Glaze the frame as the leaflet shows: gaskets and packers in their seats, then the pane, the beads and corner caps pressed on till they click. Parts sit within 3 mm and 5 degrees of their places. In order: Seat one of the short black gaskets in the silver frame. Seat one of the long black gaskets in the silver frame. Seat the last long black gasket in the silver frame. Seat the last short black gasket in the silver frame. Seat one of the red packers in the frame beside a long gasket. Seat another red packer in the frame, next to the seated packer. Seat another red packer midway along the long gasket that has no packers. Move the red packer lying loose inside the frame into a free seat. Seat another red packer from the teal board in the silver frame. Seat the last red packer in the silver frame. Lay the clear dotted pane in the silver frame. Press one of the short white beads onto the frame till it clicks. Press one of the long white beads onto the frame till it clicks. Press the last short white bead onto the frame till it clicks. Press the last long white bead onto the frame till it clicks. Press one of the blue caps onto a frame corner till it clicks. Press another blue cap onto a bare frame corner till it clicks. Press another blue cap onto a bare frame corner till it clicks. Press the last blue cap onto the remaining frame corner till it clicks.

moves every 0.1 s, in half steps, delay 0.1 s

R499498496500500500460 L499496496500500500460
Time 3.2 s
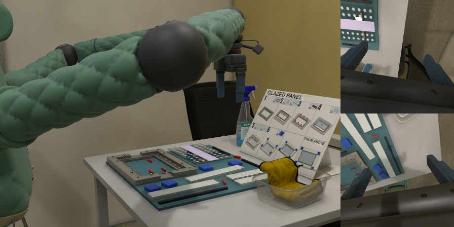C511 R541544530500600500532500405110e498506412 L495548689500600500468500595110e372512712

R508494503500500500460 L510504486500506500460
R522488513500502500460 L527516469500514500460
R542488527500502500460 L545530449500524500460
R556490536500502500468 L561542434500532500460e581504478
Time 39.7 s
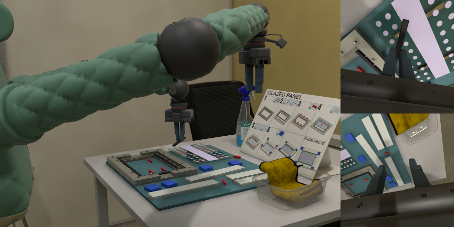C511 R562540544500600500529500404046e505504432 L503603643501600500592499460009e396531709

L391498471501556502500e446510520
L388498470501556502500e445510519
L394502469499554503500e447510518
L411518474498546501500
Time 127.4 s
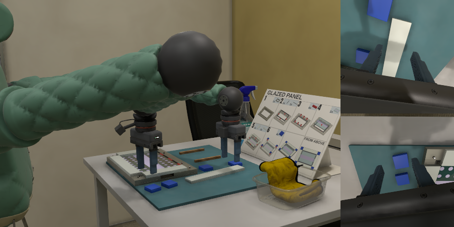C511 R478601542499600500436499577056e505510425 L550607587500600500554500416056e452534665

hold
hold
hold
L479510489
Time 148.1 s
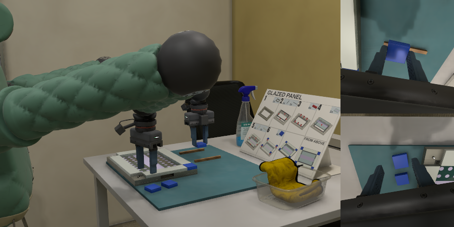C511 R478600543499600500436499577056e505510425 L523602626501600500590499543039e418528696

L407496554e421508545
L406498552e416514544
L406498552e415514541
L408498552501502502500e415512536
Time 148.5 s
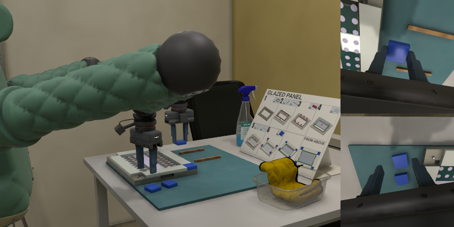C511 R478600543499600500436500577056e505510425 L501602639501600500590499543039e393529709

L412500550e416514532
L421506545e423520527
L448520526501498502500e458518514
L477530507
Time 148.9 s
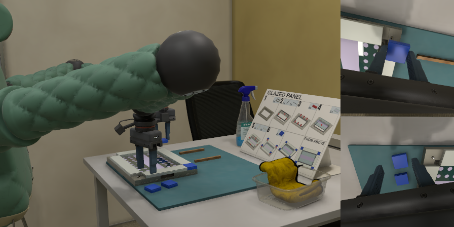C511 R478601543500600500436500577056e505510425 L485603648501600500591499542039e379531714

L494522496
L499506496
hold
hold
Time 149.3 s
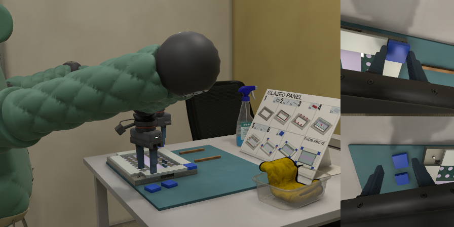C511 R478601543499600500436500577056e505511425 L482608649500600500590500543039e377533715

hold
hold
L501496497
L502494495
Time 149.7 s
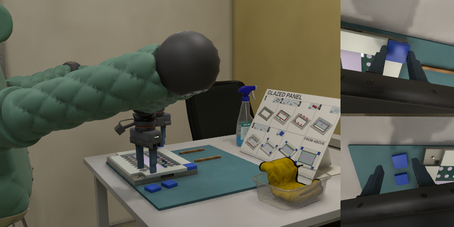C511 R478600543500600500436500577056e505511425 L482608649500600500590500543039e376533715

hold
L499496498
hold
hold
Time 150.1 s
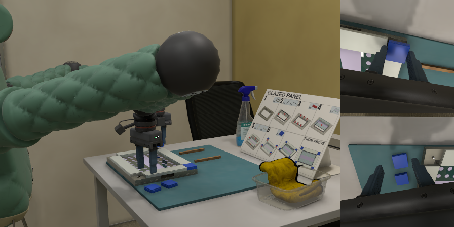C511 R478600543500600500436500577056e505511425 L483608649500600500590500543039e377533715

L499502496500498500500
L499508496500496500500
L498508494
L498506494
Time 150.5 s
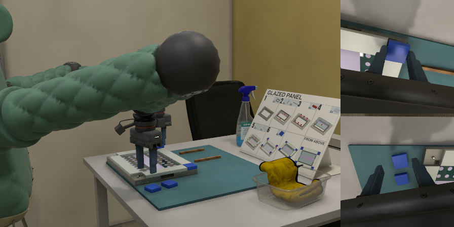C511 R478600543500600500436500577056e505511425 L483609649500600500590500545039e377534715

L498504494
L498504494
L499502496
hold
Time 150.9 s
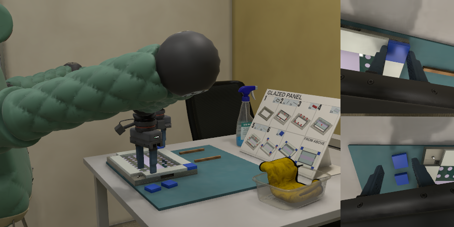C511 R478600543500600500436500577056e505511425 L482611648500600500590500545039e377534715

hold
L499498498500500500510
L499498498500500500507
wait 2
L497494499
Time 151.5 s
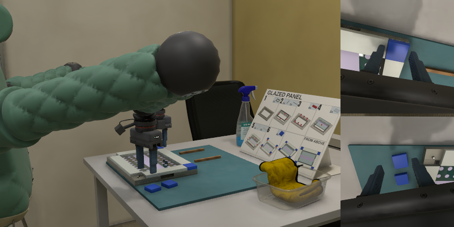C511 R478601543499600500436500577056e505511425 L482611648500600500590500544048e378534715

L497482499
L499478498499500498470
hold
hold
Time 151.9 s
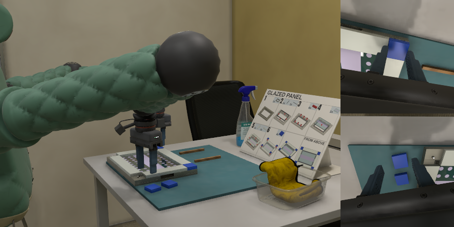C511 R478600543499600500436500577056e505511425 L482608648500600500590500544025e377534715

hold
L498502501
L497512499
L499518498
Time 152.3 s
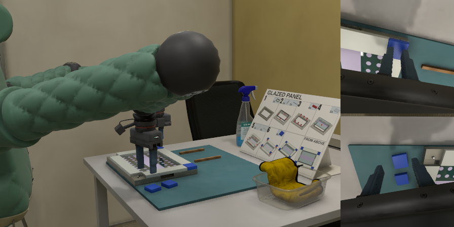C511 R478600543500600500436500577056e505511425 L482610648500600500590500545016e377534715

L499520498
L499518498
hold
hold
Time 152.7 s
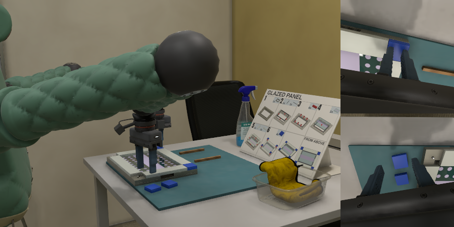C511 R478600543500600500436500577056e505511425 L482610648500600500590500544016e377535715

hold
hold
R515502511e506500515 L499504498e512496498
R533508524 L498490501
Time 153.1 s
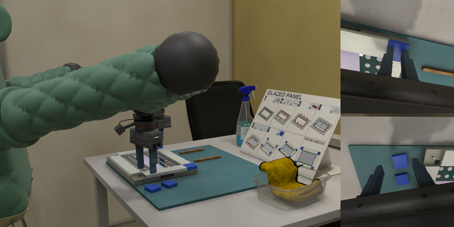C511 R479601544500600500436500577056e505510426 L482610648500600500590500545016e377534715

R548512537 L497472508
R555516543 L490456519502500499540
R554524542e520518546 L483454539502500499540
R548534537 L476464556500500500540
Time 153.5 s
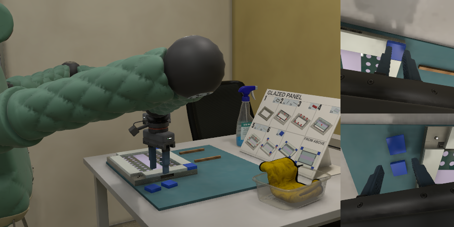C511 R490605553499600500436500577056e509513434 L481604653500600500590500544044e372533716

R530536523 L478474555500500500540
R514534510 L483480541500500500540
R504520500 L493486520500500500528
hold
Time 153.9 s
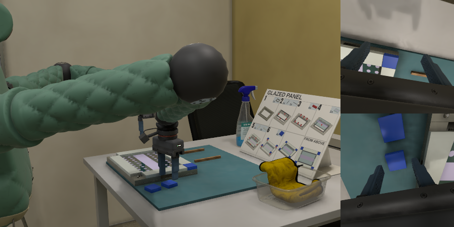C511 R495612556499600500436500577056e511517437 L478600662500600500590500544110e364534718

hold
R499498498
hold
hold
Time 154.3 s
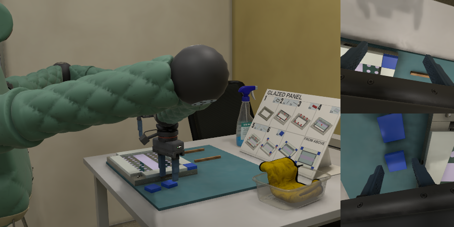C511 R495612556500600500436500577056e511517438 L478600662500600500590500544110e364534718

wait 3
R499498496 L497496499
R500498494
R500498494
hold
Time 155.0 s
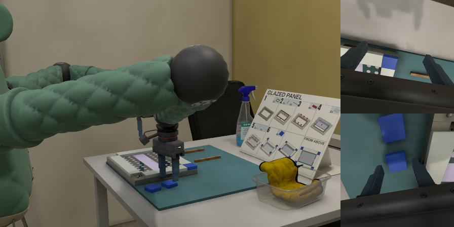C511 R495612556500600500436500577056e511517437 L477600662500600500590500544110e364534718

hold
R499514498500500500497
R497526499
R497522499
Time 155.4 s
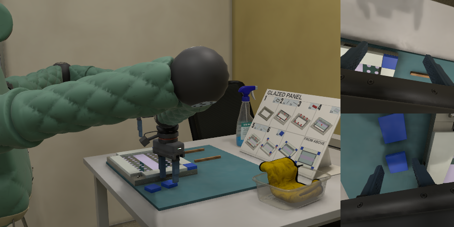C511 R495615556499600500436500577053e511519438 L477600662500600500590500544110e364534718

R499508498
hold
hold
R499496498499500498481
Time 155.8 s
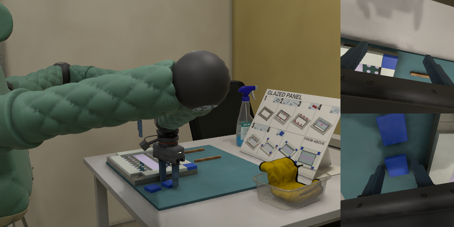C511 R495617556499600500436500577053e511519438 L477600662500600500590500544110e364534718

hold
hold
hold
hold
R497498499502500499490
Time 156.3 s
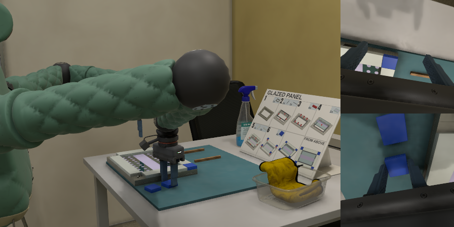C511 R495617556500600499436500577039e511519438 L477600662500600500590500544110e364534718

hold
hold
hold
R497476497
R489452500500502500500e495476504
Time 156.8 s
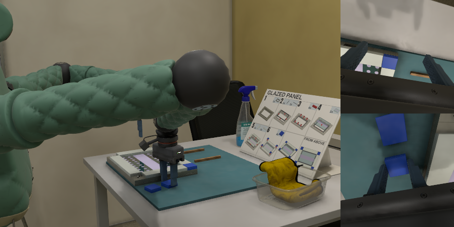C511 R495617556500600500436500577039e511519438 L477600662500600500590500544110e364534718

R468438506500506500500
R444440510500512500500
R424458514500516500500
R412478516501520502500e503478548
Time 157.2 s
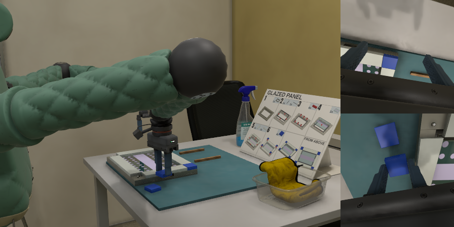C511 R487605557501600500441500581039e510511440 L477600663500600500590500544110e364534718

R413494518501520502500e507486553
R421500517501518502500
R445512512500512500500
R475522507500508500500
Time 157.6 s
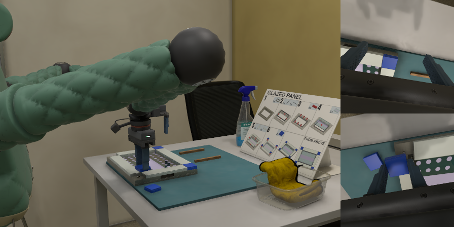C511 R471604561500600500451500587039e511508448 L477600663500600500590500544110e364534718

R493518503
hold
hold
hold
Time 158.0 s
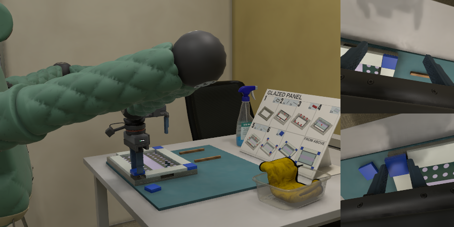C511 R468607562500600500455500589039e512510452 L478600662500600500590500544110e364534718

R497502499500502500500
R500506500
R501508502500502500500
R501506502
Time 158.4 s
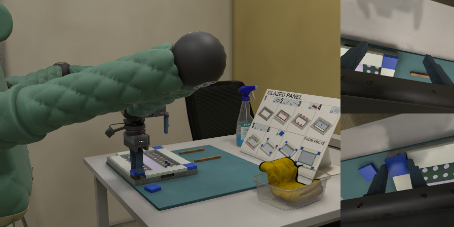C511 R468608562500600500455500589039e512510452 L477600663500600500590500544110e364534718

R501508502
R500508500
hold
R499500498
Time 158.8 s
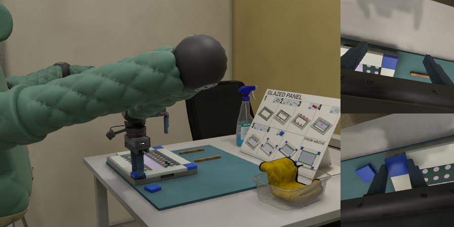C511 R468610563500600500456500590039e512512454 L477600662500600500590500544110e364534718

hold
hold
R499498498500500500510
R499498498500500500507
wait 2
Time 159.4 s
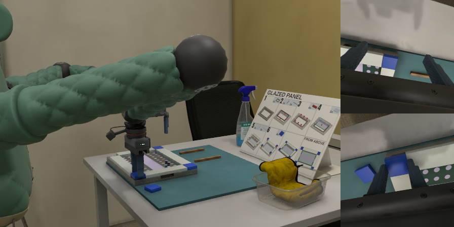C511 R468611563500600500456500590041e512512454 L477600662500600500590500544110e364534718

R497496499
R499486496
R499478496500500500467
R499482496
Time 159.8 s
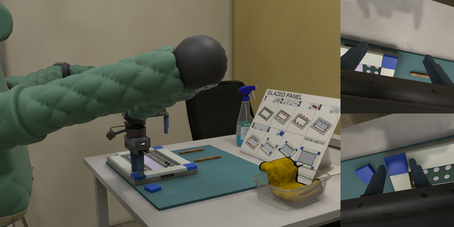C511 R468610563500600500456500590046e512511454 L477600662500600500590500544110e364534718

hold
hold
hold
R499508498e503506507
R499518498
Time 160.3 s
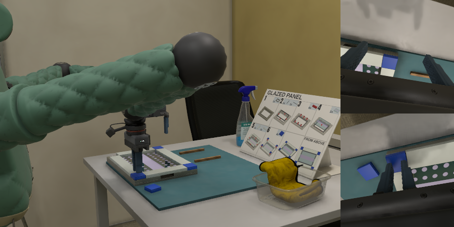C511 R468608563500600500456500590016e512510453 L477600662500600500590500544110e364534718

R499520498
R499518498
R499514498
hold
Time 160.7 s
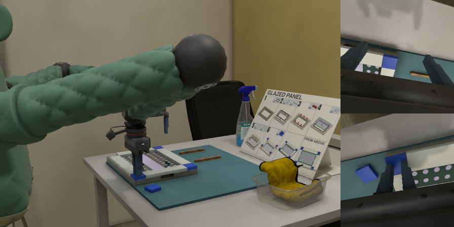C511 R468610563500600500456500590016e512511454 L477600662500600500590500544110e364533718

hold
R499500498
R502484493
R515472477502492499500
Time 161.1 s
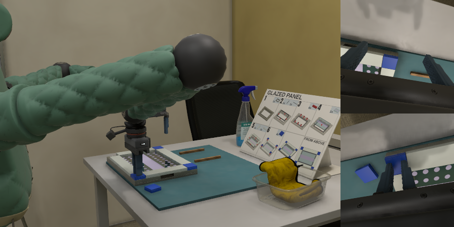C511 R468610563500600500456500590016e512512454 L477601662500600500590500544110e364534718

R531468456502484499539
R549482432500476500500e485506414
R557500423500472500500e483516408
R546524440500478500500
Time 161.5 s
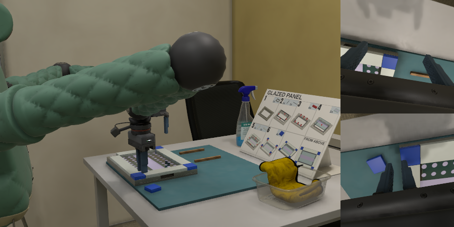C511 R475606555500600500447500585027e510511441 L477600662500600500590500544110e364534718

R526538467500488500500
R508528488
hold
hold
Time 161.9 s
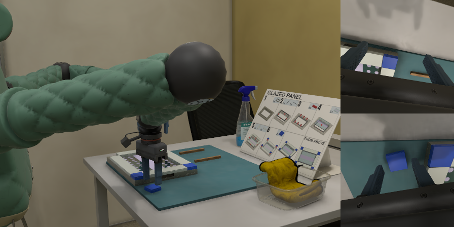C511 R481612547499600500438499579055e509516431 L477600663500600500590500544110e364534718

hold
R499506498
R500516500500498500500
R500520500
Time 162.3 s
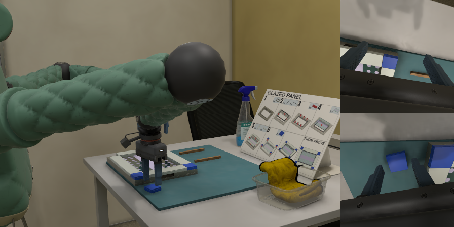C511 R481613547500600500438500579055e509517431 L477600662500600500590500544110e364534718

R499516498 L499498498
hold
R497502499
hold
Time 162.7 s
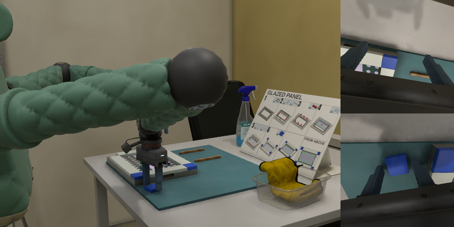C511 R482616547500600500438500578055e510518432 L477601662500600500590500544110e364534718

R499500498500500500478
hold
hold
hold
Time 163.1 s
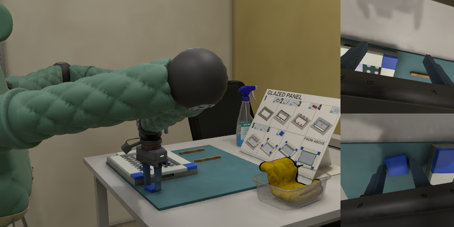C511 R482617547500600500438500578039e510518432 L477600662500600500590500544110e364534718

hold
R499496498500500500492
hold
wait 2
R496472501e498484505
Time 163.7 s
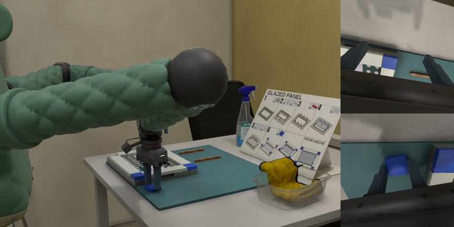C511 R482616547499600500438500578039e510518432 L477600662500600500590500544110e364534718

R491446510
R478430532500502500500
R464432556500504500500
R454456577500506500500e514470595
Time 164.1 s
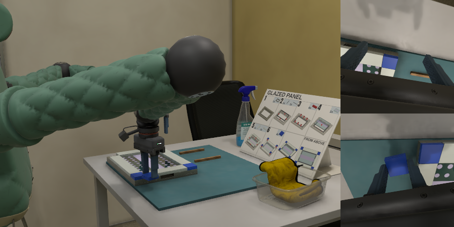C511 R478604554500600500439500579039e509511438 L477600662500600500590500544110e364534718

R448480590500506500500e517480618
R444494596502508499500e516492627
R444498594502508499500e511500624
R444496594502506499500e506500624
